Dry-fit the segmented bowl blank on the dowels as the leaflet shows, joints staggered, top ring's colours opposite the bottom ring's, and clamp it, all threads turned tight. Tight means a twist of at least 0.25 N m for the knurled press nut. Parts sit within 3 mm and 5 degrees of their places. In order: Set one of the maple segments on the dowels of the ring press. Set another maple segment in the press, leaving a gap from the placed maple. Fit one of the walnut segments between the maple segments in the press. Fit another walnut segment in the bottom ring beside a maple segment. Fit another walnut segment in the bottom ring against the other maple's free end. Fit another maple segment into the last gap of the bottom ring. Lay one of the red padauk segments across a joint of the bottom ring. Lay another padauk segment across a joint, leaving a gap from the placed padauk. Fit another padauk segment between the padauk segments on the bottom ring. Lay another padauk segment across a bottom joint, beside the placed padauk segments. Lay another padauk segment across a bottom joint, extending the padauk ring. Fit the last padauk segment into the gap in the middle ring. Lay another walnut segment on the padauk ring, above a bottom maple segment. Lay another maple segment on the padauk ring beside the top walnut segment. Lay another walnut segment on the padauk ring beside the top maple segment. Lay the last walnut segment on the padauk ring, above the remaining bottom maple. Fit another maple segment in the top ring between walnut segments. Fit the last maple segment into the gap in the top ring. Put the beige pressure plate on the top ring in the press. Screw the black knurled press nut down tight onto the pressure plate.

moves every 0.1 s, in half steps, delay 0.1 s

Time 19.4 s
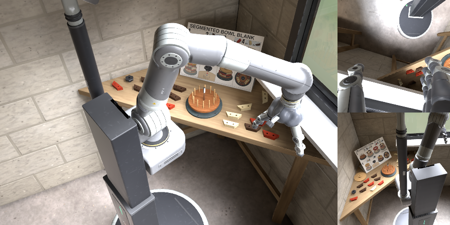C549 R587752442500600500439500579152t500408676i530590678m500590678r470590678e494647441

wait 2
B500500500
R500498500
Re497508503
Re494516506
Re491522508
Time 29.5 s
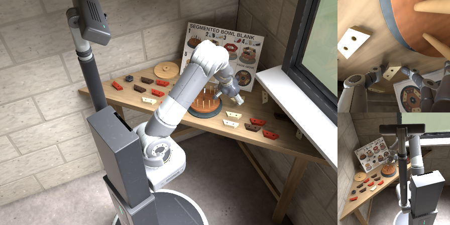C549 R568833567531593522448497585040t500467676i530624657m500531678r470624657e524697488

Rt500505500m500496500
Rt500511500m500488500
Rt500507498i500498502m500489497r500498502
Rt500518494i500494505m500475491r500494505
Rt500527489i500493506m500464482r500493506
R498502499t500529488i500492506m500463481r500492506
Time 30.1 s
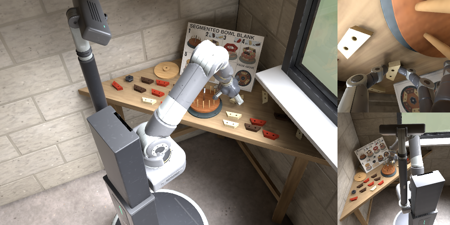C549 R569834567531593522448497585023t500474675i530623659m500520676r470623659e524697488

Ri500492506r500492506
Ri500492506r500492506
Ri500492505r500492505
Ri500492505r500492505
Ri500492505r500492505
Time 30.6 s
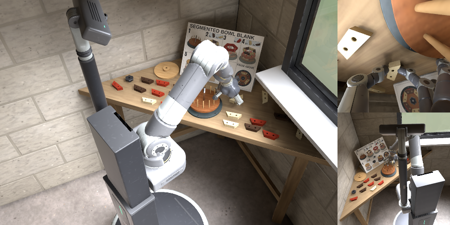C549 R568834567531593522448497585020t500476675i530611668m500520676r470611668e524697488

R500498500i500492505r500492505
R497480501i500492505r500492505
R491458501t500525490i500492504m500466484r500492504
R475436500500498500500t500519493i500493503m500473489r500493503e475472465
R459422504500496500500t500514495i500494503m500481493r500494503
